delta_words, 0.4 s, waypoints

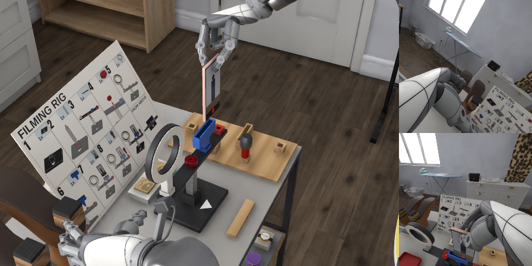R 25 709 1056, -25 84 -48, -88 0 47, 3, tips 17 39 134, 26 59 135, 6 58 135, -11 47 60. L -158 742 639, -15 43 89, 97 -12 22, 104, tips 9 10 133, 25 -112 135, 6 -113 135, -11 -113 131. Base. Camera 1072, 0 65 76, 100 0 0

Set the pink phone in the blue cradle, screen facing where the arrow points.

R left 12 down 16 near 19 tipaway 0 close 3t499519493i498491496m500491495r500499500 L right 0 tipaway 0t500500500m500500500 B500500500
